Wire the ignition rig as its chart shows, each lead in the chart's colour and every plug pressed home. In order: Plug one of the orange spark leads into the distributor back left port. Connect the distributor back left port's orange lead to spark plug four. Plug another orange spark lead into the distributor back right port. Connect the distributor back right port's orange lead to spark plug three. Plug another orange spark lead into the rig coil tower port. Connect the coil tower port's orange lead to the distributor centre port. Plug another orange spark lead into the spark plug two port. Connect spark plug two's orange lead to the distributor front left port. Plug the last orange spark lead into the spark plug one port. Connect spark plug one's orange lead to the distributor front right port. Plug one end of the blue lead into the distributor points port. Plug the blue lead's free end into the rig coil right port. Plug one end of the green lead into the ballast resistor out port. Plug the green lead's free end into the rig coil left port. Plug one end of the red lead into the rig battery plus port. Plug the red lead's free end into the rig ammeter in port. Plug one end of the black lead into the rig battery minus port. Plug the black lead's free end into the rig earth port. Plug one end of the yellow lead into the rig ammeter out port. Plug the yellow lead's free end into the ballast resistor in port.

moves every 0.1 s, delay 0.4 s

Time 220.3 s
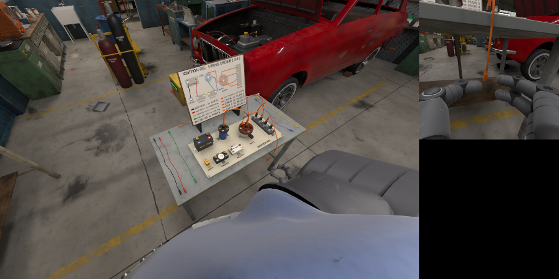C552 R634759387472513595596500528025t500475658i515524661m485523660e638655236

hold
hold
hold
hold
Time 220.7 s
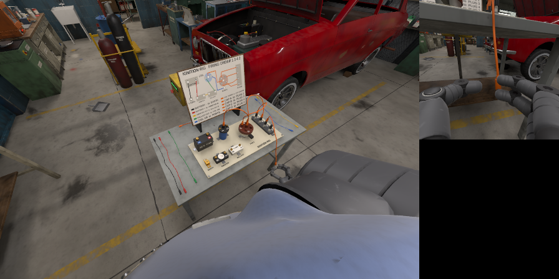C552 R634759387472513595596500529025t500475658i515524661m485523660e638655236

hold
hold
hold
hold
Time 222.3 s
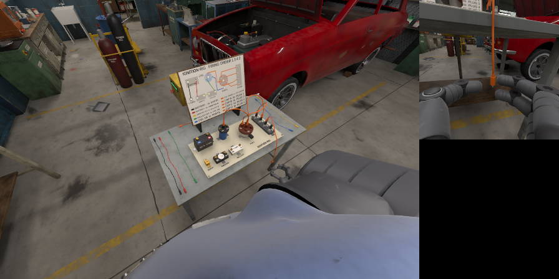C552 R634759387472513595596500529025t500475658i515524661m485523660e638655236

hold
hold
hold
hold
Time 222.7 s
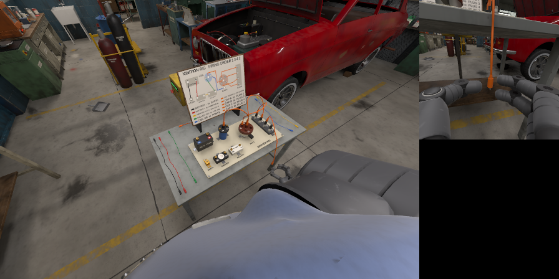C552 R634759387472513595596500529025t500475658i515524661m485523660e638655236

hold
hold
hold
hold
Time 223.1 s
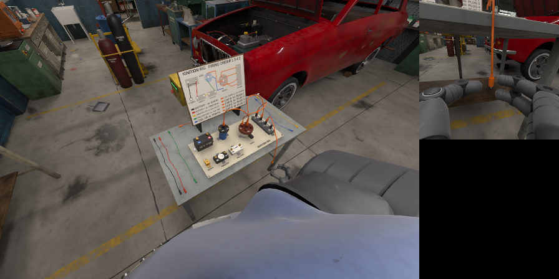C552 R634759387472513595596500529025t500475658i515524661m485523660e638655236

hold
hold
R498503513502500501500
R496507525503500502500
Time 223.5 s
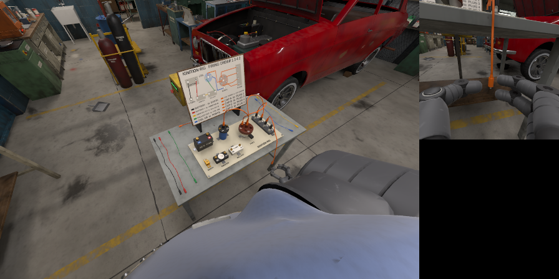C552 R634759387472513595596500529025t500475658i515524661m485523660e638655236

R494507529
R494506523501500501500
R495503517
R495502512
R497500506
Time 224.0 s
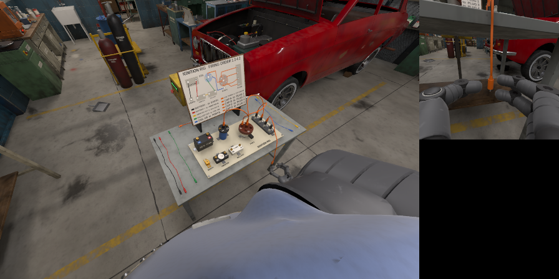C552 R633760392471510595596501529025t500475658i515524661m485523660e635658241

hold
hold
hold
hold
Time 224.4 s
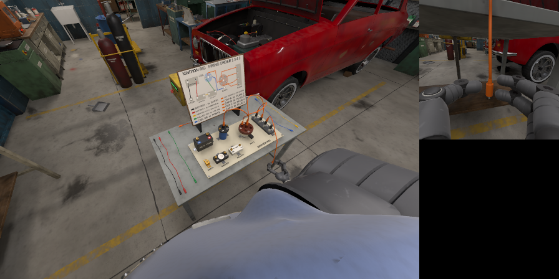C552 R631762399471509595596502529025t500475658i515524661m485523660e632662248

hold
R499499499
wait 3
R501499498t500505500i500494499m500495500
hold
R501499498t500505500m500495500
Rt500503500i500495500m500495500
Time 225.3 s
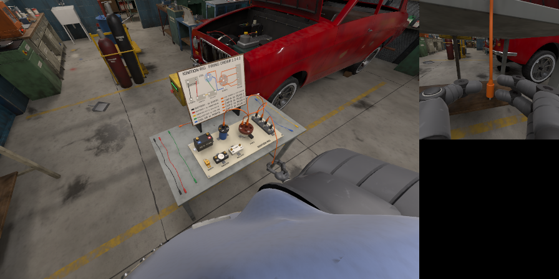C552 R631763400471509595596502529025t500475658i515524661m485523660e632662248

Rt500502500i500495500m500495500
Rt500503500m500495500
Rt500503500i500495500m500495500
Rt500504500i500495500m500495500
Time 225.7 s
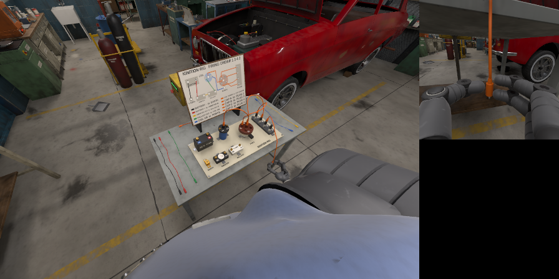C552 R632763400471509595596502529015t500481658i515518660m485518660e632662248

Rt500499500m500500499
Ri500495500m500500499
Rt500506496i500497498m500494497
Rt500513493i500493495m500489495
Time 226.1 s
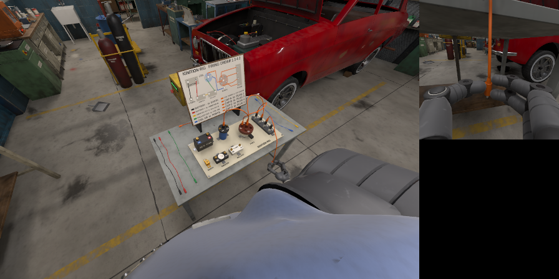C552 R632763400471509595596502529007t500483659i515512660m485513661e632662248

Rt500518489i500489492m500486492
Rt500516491m500486493
Rt500509496i500492497m500491496
Rt500508497m500492497
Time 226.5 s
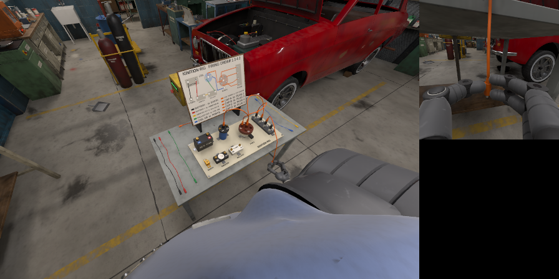C552 R632763400471509595596502529006t500483659i515509660m485512660e632662248

Rt500509496i500492497
Rt500510495i500491496m500491496
hold
hold
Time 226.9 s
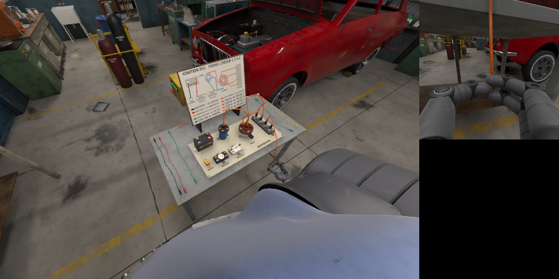C552 R632763400471509595596502529000t500494654i515503656m485503656e632662248

Rt500506495i500495496m500495496
Rt500496500i500505500m500505500
Rt500484503i500517502m500517502
Rt500480505i500518503
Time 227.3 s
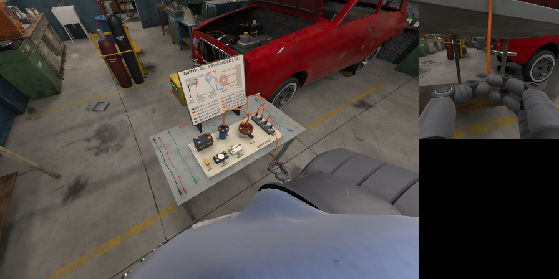C552 R632763400471509595596502529000t500494655i515503657m485503658e632662248

Rt500485503i500516502m500516502
Ri500508501
hold
hold
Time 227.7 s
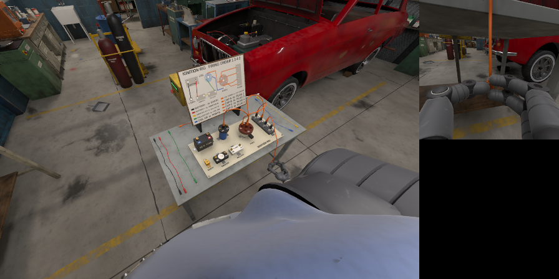C552 R632763400471509595596502529005t500485656i515512658m485512659e632662248

Rt500501500m500499500
Rm500499500
hold
hold
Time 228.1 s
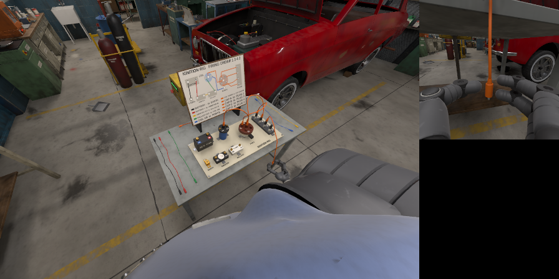C552 R632763400471509595596502529027t500474658i515523660m485524660e632662248

hold
R502495491
R504493481
R506492475
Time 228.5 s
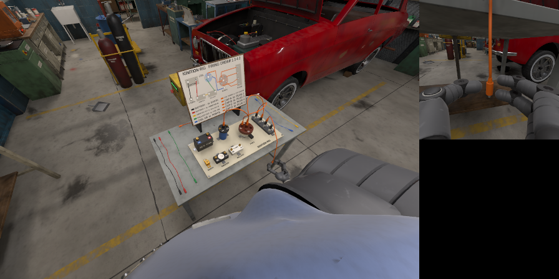C552 R632763400471509595596502529026t500475658i515524660m485523660e632662248

R506492476
R504494485
R501497494
hold
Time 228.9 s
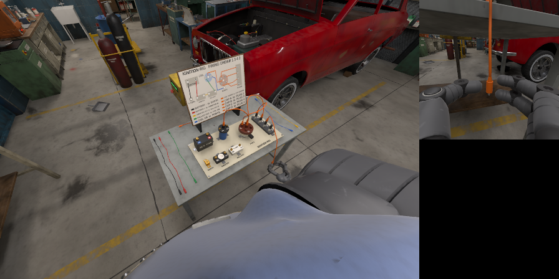C552 R633761394471510595596502529026t500475658i515524660m485523660e633660244

hold
hold
hold
R497502510500500499500
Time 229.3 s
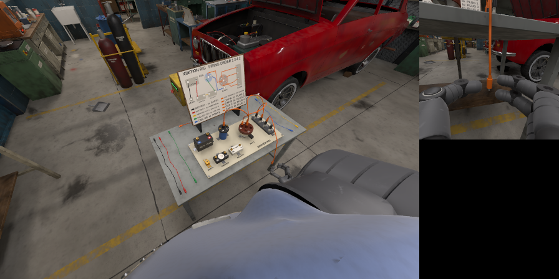C552 R634760390471509595596502529026t500475658i515524660m485523660e635658239

R494504521499500499500
R493504525
R493504520
R495503514
R496501510
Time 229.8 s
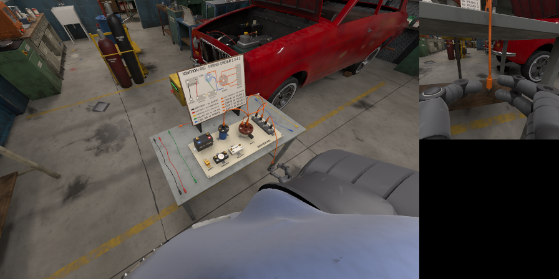C552 R634760391471509595596501529026t500475658i515524660m485523660e634659240

R498500504
hold
hold
hold
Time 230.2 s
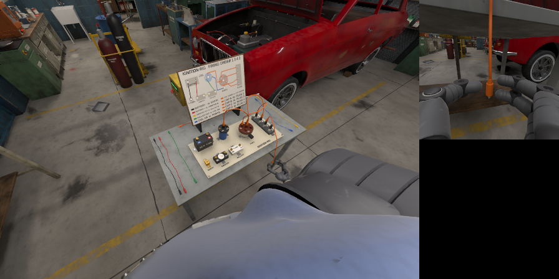C552 R632762399471510595596501529026t500475658i515524660m485523660e632662247

Rt500504500i500495500m500495500
hold
Rt500504500i500495500m500495500
Rt500503500i500495500m500495500
Rt500503500i500495500m500495500
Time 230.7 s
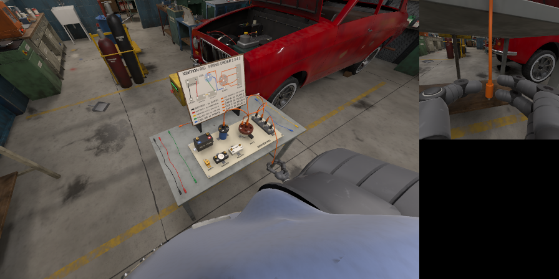C552 R631763401471510595596501529025t500476658i515523660m485523660e632662248

Rt500503500i500495500m500495500
Rt500503500i500495500m500495500
Rt500499500i500495500m500500499
Ri500495500m500501500
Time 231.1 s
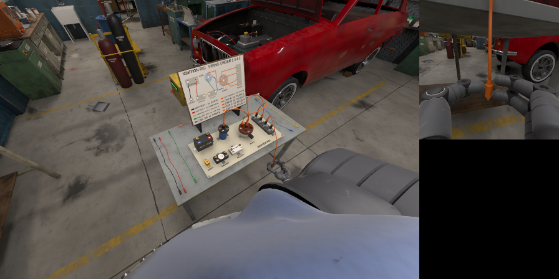C552 R631763401471510595596501529014t500480658i515517660m485517660e632662248

Ri500495500
Ri500495500
Ri500495500
Ri500495500
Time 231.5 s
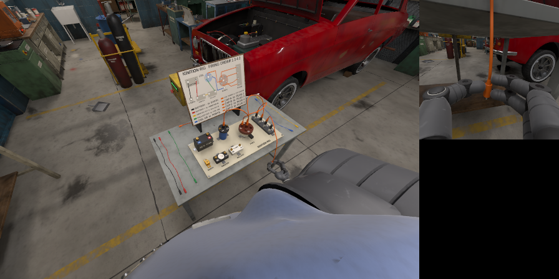C552 R631763401471510595596501529009t500481659i515512660m485514660e632662248

Rt500508497i500496497m500495498
Rt500514493i500491493m500490495
Rt500519489i500487490m500486492
Rt500518490
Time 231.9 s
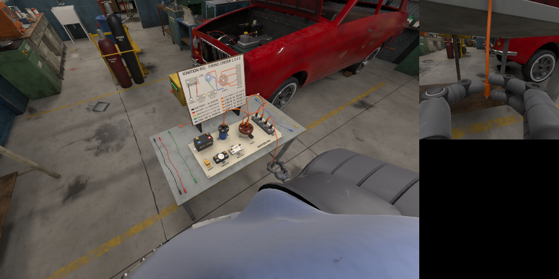C552 R631763401471510595596501529008t500480659i515507661m485514660e632662248

Ri500485490m500487493
Rt500518489i500484490m500486493
hold
hold
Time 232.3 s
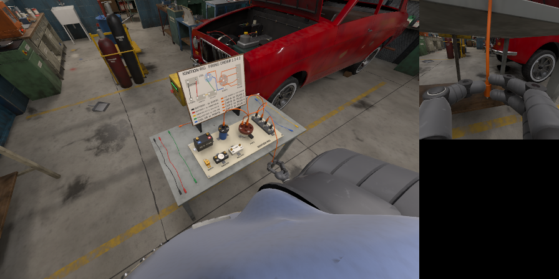C552 R631763401471510595596501529005t500482659i515508661m485512660e632662248

hold
hold
hold
hold
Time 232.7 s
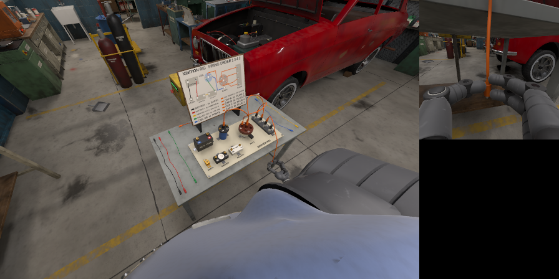C552 R631763401471510595596501529005t500483659i515508662m485512660e632662248

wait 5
Rt500517490i500486491m500487493
Rt500509494i500496494m500495496
Rt500500498i500507498m500504499
Rt500497499i500511498m500507500
Rt500495501i500511500m500507501
Rt500496501m500504501
Ri500502500
hold
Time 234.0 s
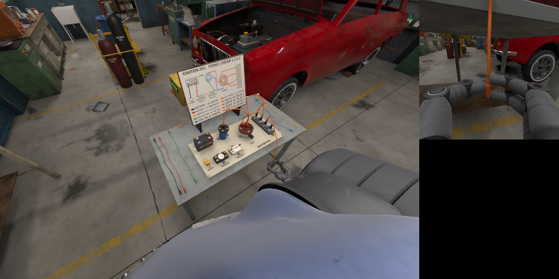C552 R631763401471510595596501529007t500484658i515511660m485514659e632662248

hold
hold
R500499500
R499499502
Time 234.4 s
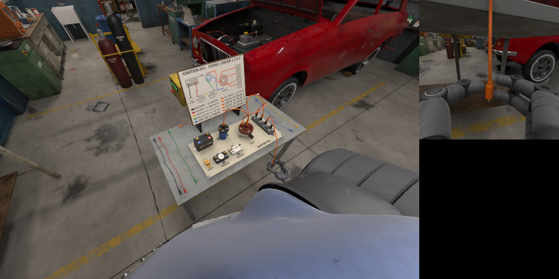C552 R631763401471510595596501529018t500479659i515520660m485519660e632662248

hold
hold
R499499500
hold
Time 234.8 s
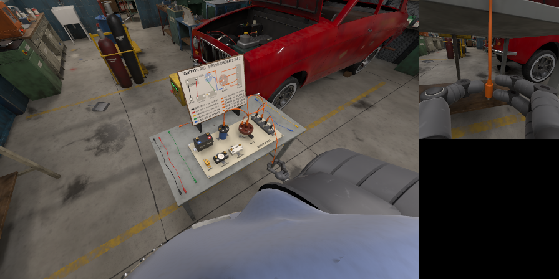C552 R631763401471510595596501529018t500479659i515519660m485519660e632662248

hold
Rt500504500i500498500m500497500
Rt500506500i500495500m500495500
Rm500495500
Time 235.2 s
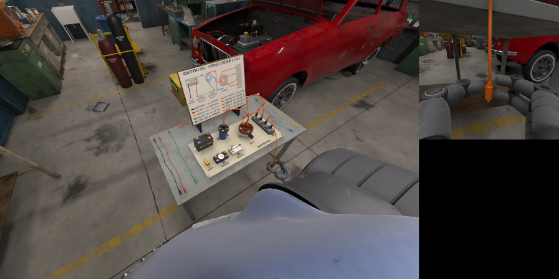C552 R631763402471510595596501529018t500479659i515519660m485519660e632662249

Rt500499500i500495500m500498500
Ri500495500m500500499
Rt500502498i500499499m500497498
Rt500509495i500495497m500492496
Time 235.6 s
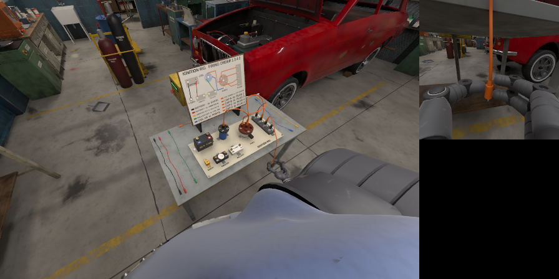C552 R631763402471510595596501529011t500483659i515516660m485517660e632662249

Rt500515491i500491494m500488494
Rt500516490i500488493m500486493
Rt500515491
hold
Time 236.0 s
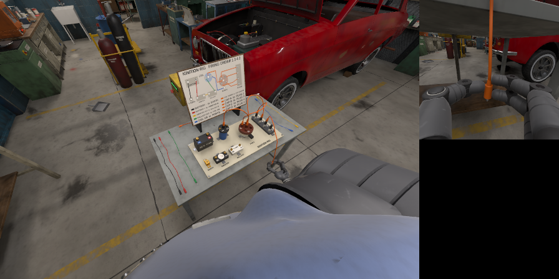C552 R631763402471510595596501529010t500482659i515513660m485515660e632662249

Rt500515492
hold
hold
hold
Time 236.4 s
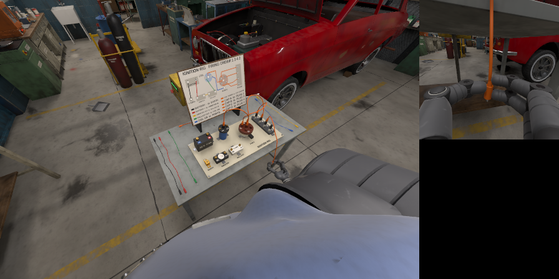C552 R631763402471510595596501529006t500485657i515513659m485514659e632662249

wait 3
R500486497
R500472494e517485485
R498455490500499501500
R495443487500498502500
R490435485500498502500
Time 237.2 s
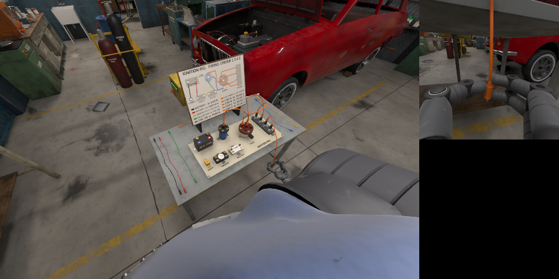C552 R631763401471510595596501529006t500485657i515513659m485514660e632662249

R485434487500497502500e529462470
R479434492499496502500e530461478
R474436498499495501500e528463486
R467440505499495500500e523469494
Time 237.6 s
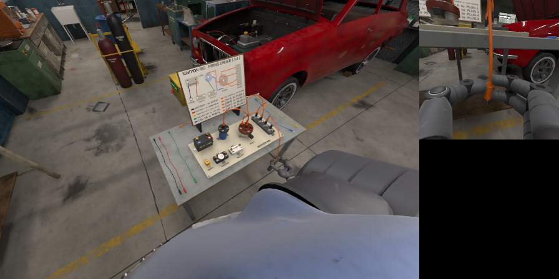C552 R630744397470511595595503530006t500485657i515513659m485514660e641652238

R461445513499495499500e520475505
R455453523500495500500e515487516
R452461530501494500500e509499525
R450467536502495500500e502510531
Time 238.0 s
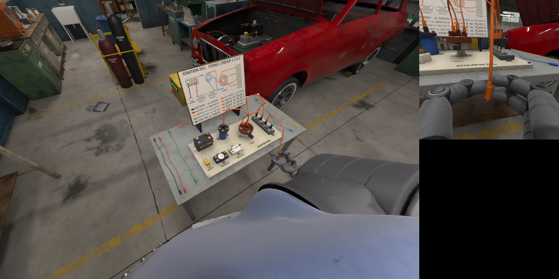C552 R620717394465513593594505534006t500485657i515513659m485514660e653636227

R450470538503496501500e496516533
R450470537505498501500e491520533
R452466537505499501500
R455464533505500501500
